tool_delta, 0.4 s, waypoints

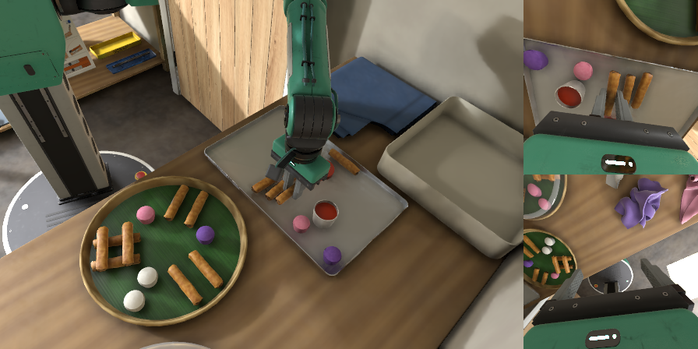R -444 423 164, 0 100 0, -92 0 -38, 110. L 108 640 453, -1 100 -1, -67 0 74, 18. Base. Camera 1475, 5 79 61, 100 -6 0

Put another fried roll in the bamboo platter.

R500501500500500500500 L657511484500500499499
